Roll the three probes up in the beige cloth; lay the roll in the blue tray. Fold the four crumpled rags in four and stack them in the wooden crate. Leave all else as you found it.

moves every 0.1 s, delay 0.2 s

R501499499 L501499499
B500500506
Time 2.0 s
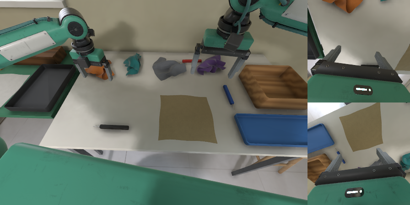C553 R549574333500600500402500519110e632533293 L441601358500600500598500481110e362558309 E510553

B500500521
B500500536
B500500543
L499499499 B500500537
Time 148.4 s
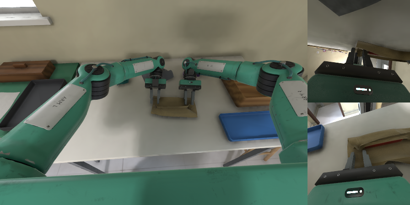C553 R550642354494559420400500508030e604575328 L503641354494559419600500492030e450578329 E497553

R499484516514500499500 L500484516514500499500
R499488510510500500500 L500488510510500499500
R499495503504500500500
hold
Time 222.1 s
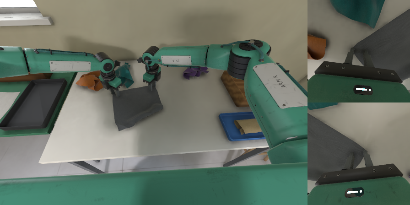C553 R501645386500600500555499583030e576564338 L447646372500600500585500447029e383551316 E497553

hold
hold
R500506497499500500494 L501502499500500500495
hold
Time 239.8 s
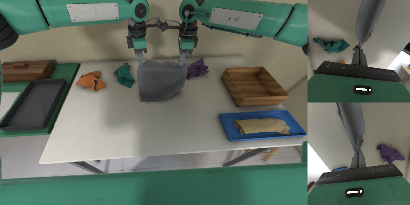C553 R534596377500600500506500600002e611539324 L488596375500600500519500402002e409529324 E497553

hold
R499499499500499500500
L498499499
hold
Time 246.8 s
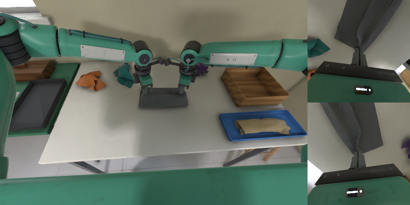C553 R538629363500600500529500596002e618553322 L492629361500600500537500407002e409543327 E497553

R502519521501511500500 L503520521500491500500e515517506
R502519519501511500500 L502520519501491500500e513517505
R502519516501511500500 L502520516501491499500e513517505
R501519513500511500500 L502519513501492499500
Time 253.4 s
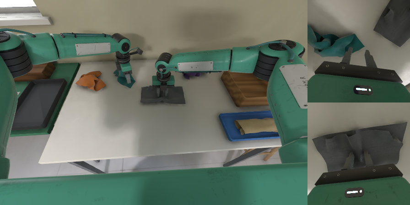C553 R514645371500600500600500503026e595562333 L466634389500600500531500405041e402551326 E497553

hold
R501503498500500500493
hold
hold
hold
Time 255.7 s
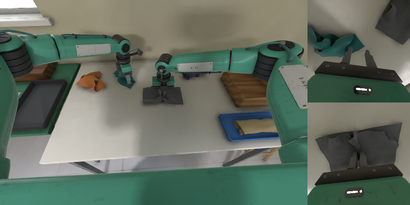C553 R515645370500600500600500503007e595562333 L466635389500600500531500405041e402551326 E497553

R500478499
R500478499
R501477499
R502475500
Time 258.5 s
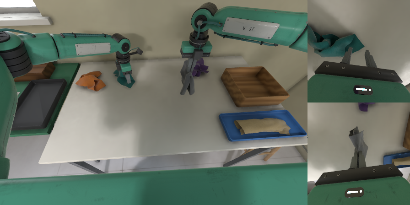C553 R544601371500600500600500503003e621541318 L466634389500600500531500405041e402551325 E497553

hold
hold
hold
hold
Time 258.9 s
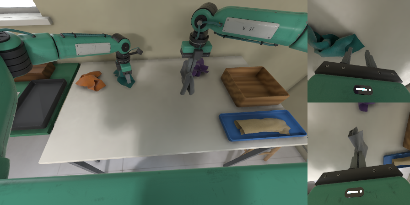C553 R544601371500600500600500503003e621541318 L466634389500600500531500405041e402551325 E497553

hold
hold
hold
hold
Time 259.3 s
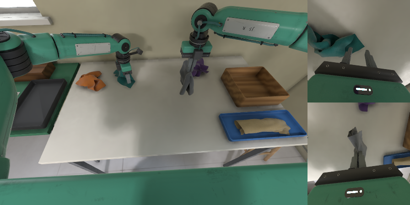C553 R544601371500600500600500503003e621541318 L466634389500600500531500405041e402551325 E497553

hold
hold
hold
hold
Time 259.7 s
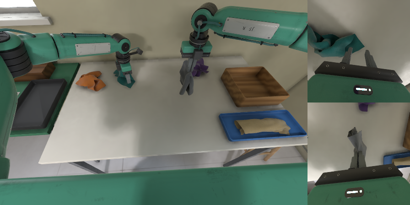C553 R544601371500600500600500503003e621541318 L466634389500600500531500405041e402551325 E497553

L500499499
hold
hold
hold
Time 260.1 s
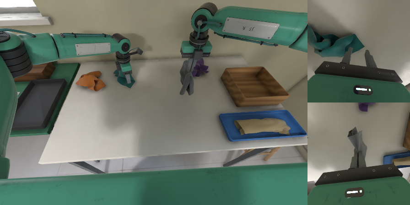C553 R544601371500600500600500503003e621541318 L466634389500600500531500405041e402551325 E497553

R519493501
R538487504e521496483
R548483504
R547484503
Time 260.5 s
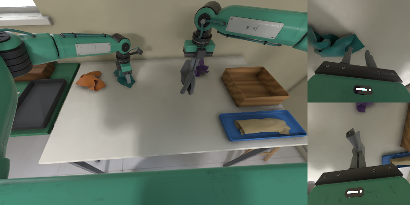C553 R552598372500600500600500503003e626540314 L466634389500600500531500405041e403551325 E497553

R546484504
R546485504
R547486504
R547487504
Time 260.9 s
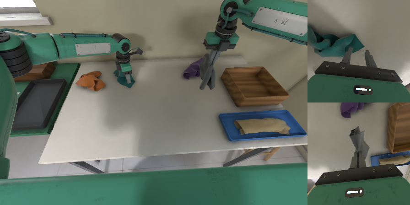C553 R572592374499600500600501503003e635540305 L466634389500600500531500405041e402551325 E497553

R547490504501500501500e516501481
R547494504501499503500e515503482
R548497504500499504500e513505484
R548499505499499504500
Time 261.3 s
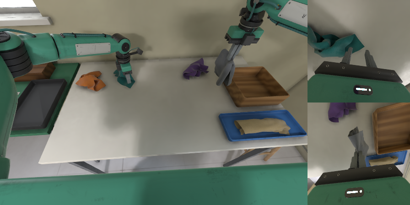C553 R593588376497600500600503503003e643541296 L466634389500600500531500405041e402551325 E497553

R546500505500499504500
R543502504500499504500
R538505502
R532508501
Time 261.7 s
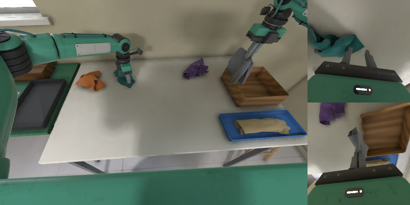C553 R613589378490600499599510505003e647544290 L465634389500600500531500405041e402551325 E497553

R525512501
R520517500
R513522500500500502500
R507525499500500505500
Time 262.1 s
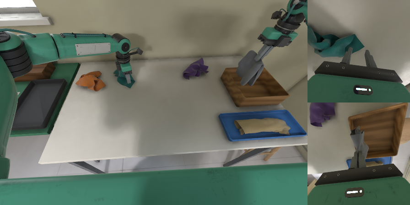C553 R625595379490599499599510505003e649547288 L465634389500600500531500405041e402551325 E497553

R501528499500500507500
R498527499500500507500
R498516499e499504502
hold
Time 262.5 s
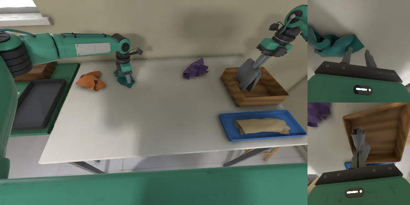C553 R626608379481598499598519505003e650552287 L465634389500600500531500405041e402551325 E497553

R499498498
R499499498
R499499499
hold
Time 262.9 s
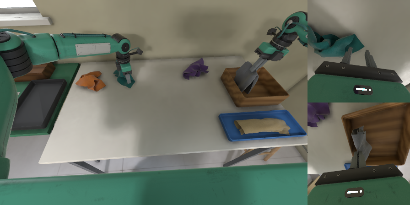C553 R626608379481598499598519505003e650552287 L465634389500600500531500405041e402551326 E497553

hold
hold
hold
hold
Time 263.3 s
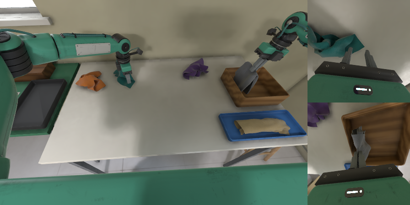C553 R626608379481598499598519505003e650552287 L465635389500600500531500405041e402551325 E497553

hold
hold
hold
hold
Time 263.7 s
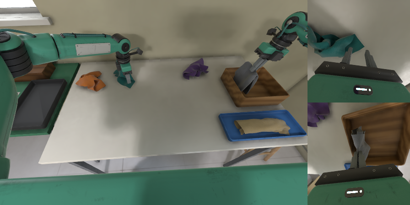C553 R626608379481598499598519505003e650552287 L465635389500600500531500405041e402551325 E497553

hold
hold
hold
hold
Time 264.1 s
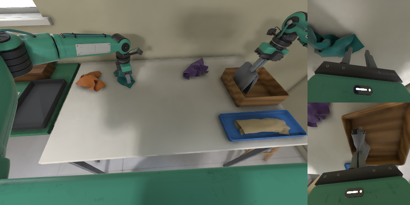C553 R626608379481598499598519505003e650552287 L465635389500600500531500405041e402551325 E497553

hold
hold
hold
hold
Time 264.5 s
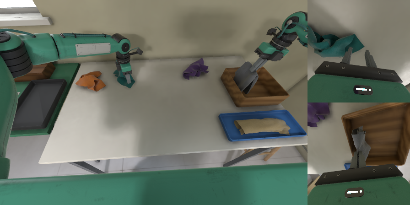C553 R626608379481598499598519505003e650552287 L465635389500600500531500405041e402551325 E497553

hold
hold
hold
hold
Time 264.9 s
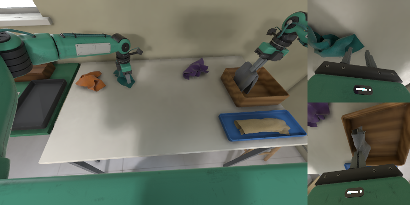C553 R626608379481598499598519505003e650552287 L465635389500600500531500405041e402551325 E497553

hold
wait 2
R504507499500500502500
R511515500500500503500
R520518500500501504500
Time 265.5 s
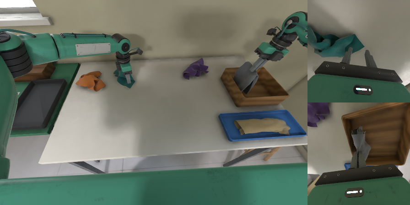C553 R626608379480598499598520505003e650552287 L465635389500600500531500405041e402551325 E497553

R525516500500500504500
R528517500500500503500
R528518501501500502500
R528522501
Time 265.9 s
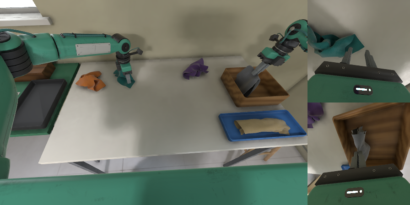C553 R637617379474597498596526504003e650556287 L465634389500600500531500405041e402551326 E497553

R527524500500500500500
R525526500
R521526500
R516525500501500499500
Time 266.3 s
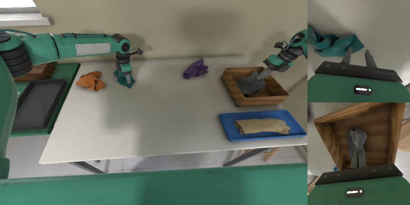C553 R649628380473596498596527504003e649560289 L465634389500600500531500405041e402551325 E497553

R512521499500500498500
R506512499500500498500
R501503499
hold
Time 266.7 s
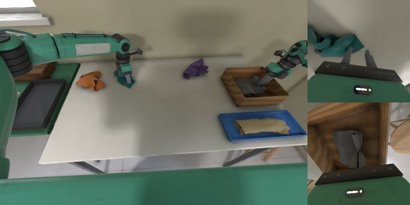C553 R655637380475597499597525504003e647563292 L465635389500600500531500405041e402551325 E497553

hold
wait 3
R498498499
hold
hold
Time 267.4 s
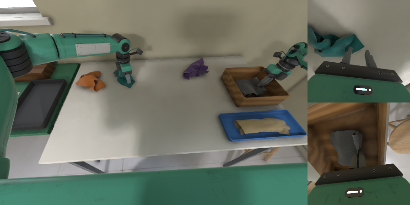C553 R655637380475597499597525504003e647563292 L465635389500600500531500405041e402551325 E497553

R499498499
hold
R501500499500500498500
R505504499501500494500
R506506499501500492500e498496504
R504506499501500491500e499497503
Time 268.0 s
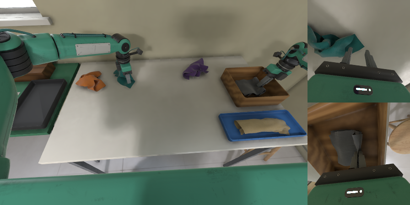C553 R655638380477597499597523504003e647563291 L465635389500600500531500405041e402551325 E497553

R501504500501500493500e498498504
Re498501504
hold
hold
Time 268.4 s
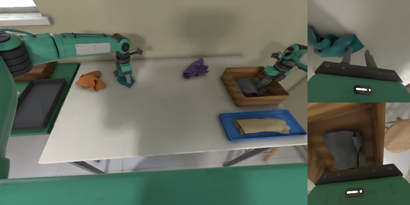C553 R657640380487599500599512505003e648562291 L465635389500600500531500405041e402551326 E497553

hold
hold
R501500498500500498510
R503500498500500497517
R504499499500500496500
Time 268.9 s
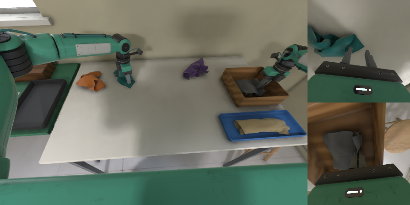C553 R657640380489599500599511505013e648562291 L465635389500600500531500405041e402551326 E497553

R502494499500500495500
R500480499500500493500
R499467498500500493510
R493455497501500495500
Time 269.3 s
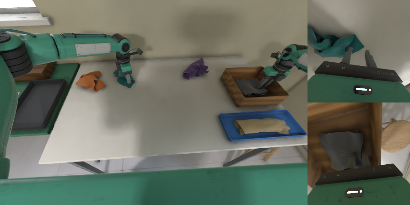C553 R658638380496600500600504505020e648560290 L465635389500600500531500405041e402551325 E497553

R485450495500500498510
R473452492
R463461490500500500500
R456473487
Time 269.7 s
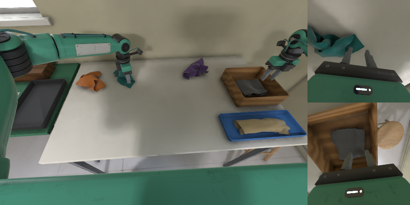C553 R650617378500600500600500505040e651553286 L465635389500600500531500405041e402551326 E497553

R457483486
R472491490
hold
hold
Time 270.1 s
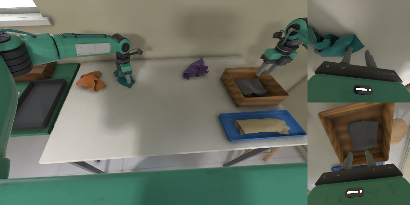C553 R637611374500600500600500505040e653551282 L465635389500600500531500405041e402551326 E497553

hold
hold
hold
L498509500500500500497
L497519502
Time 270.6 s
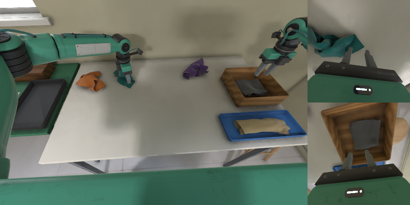C553 R637611374500600500600500505040e653551282 L465635389500600500531500405041e402551326 E497553

L497524502
L497521502501501500500
L498518501
L498513500
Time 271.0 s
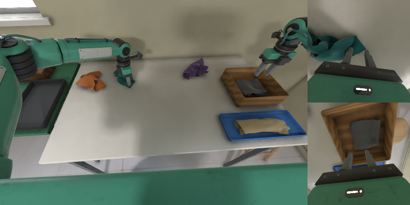C553 R637611374500600500600500505040e653551282 L465643390500600499531500405038e403556326 E497553

L499507499
hold
hold
L499503499500500500494
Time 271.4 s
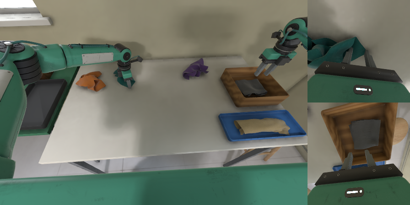C553 R637611374500600500600500505040e652552282 L464647391500600500531500405038e403559327 E497553

hold
hold
hold
L498503499500500500495
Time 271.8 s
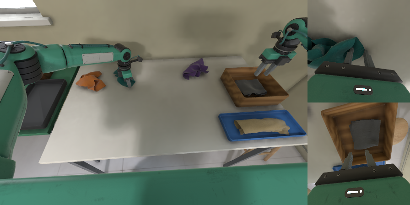C553 R637611374500600500600500505040e652552282 L464646391500600500531500405032e404559327 E497553

L498503500
hold
hold
L499503499500500500495
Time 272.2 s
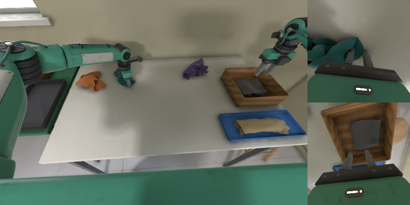C553 R637611374500600500600500505040e652552282 L464646391500600500531500405027e404559327 E497553

hold
L499503499
hold
L498503499501500500495
L498503500
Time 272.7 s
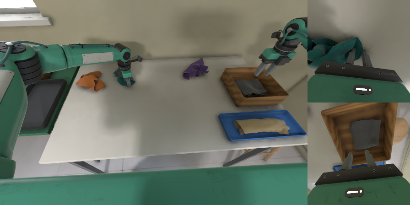C553 R637611374500600500600500505040e652552282 L464646392500600500531500405022e404559327 E497553

hold
hold
L499503499500500500495
hold
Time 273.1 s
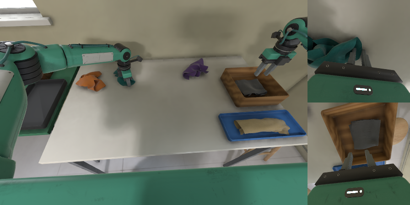C553 R637611374500600500600500505040e652552282 L464646392500600500531500405018e404559327 E497553

hold
hold
L498503500500500500496
hold
hold
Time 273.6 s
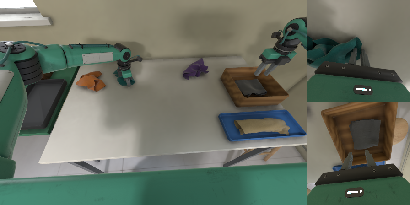C553 R637611374500600500600500505040e652552282 L464646392500600500531500405009e404559327 E497553

hold
L499503499500500500495
L499502500
hold
hold
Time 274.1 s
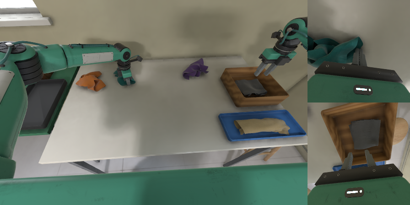C553 R637611374500600500600500505040e652552282 L464646392500600500531500405000e404559327 E497553

hold
hold
L499495499
L499489499
L499489499e502493500
